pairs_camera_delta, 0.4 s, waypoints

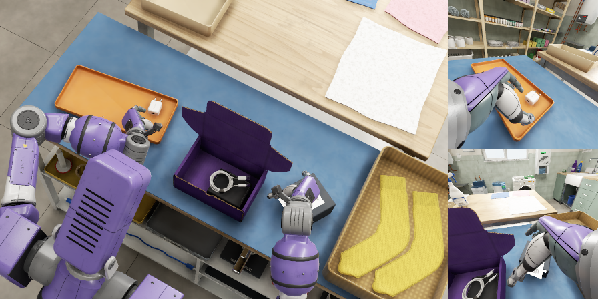R 174 94 1717, -40 -5 92, 81 -50 32, 72, tips 15 -12 123, 15 105 124, 6 43 74, -10 41 66. L -226 -96 1945, 43 -10 90, 70 66 -27, 38, tips 15 -10 124, 15 -83 126, 6 -44 74, -10 -40 66. Base. Camera 2560, 7 -45 -89

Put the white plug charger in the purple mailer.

R: grip=-1 thumb thumb_x=+0 thumb_y=+0 thumb_z=+0 index index_x=+0 index_y=+0 index_z=+1 middle middle_x=+0 middle_y=+0 middle_z=+0 ring ring_x=+0 ring_y=-1 ring_z=+1 | L: position x=-18 y=-30 z=+36 rotation rx=+1.4 ry=-3.8 rz=-10.1 thumb thumb_x=+0 thumb_y=+0 thumb_z=+0 index index_x=+0 index_y=+0 index_z=+0 middle middle_x=+0 middle_y=+0 middle_z=+0 ring ring_x=+0 ring_y=+0 ring_z=+0 | base forward=+0 left=+0 turn_left=+0.0
